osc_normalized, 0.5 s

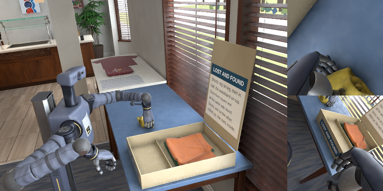R 273 -382 178, 0 0 -100, 61 79 0, 26, tips 15 26 124, 21 67 125, 4 68 125, -12 67 122, -28 70 109. L 469 305 33, -6 58 -81, -8 81 58, 47, tips 15 -16 124, 21 -78 125, 4 -78 125, -12 -78 122, -27 -79 109. Base. Camera 525 -1356 938, -3 93 -38, 100 0 -9

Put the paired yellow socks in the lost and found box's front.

[0.000, 0.000, 0.000, 0.000, 0.000, 0.000, 0.45, 0.000, 0.000, 0.000, 0.000, 0.000, 0.000, 0.000, 0.000, 0.000, 0.000, 0.000, 0.000, 0.000, 0.000, 0.000, -0.008, 0.021, -0.014, 0.000, 0.000, 0.000, 0.35, 0.001, -0.029, 0.000, 0.000, 0.047, 0.000, 0.000, 0.047, 0.000, 0.000, 0.046, 0.000, -0.001, 0.049, 0.000, 0.000, 0.000, 0.000]
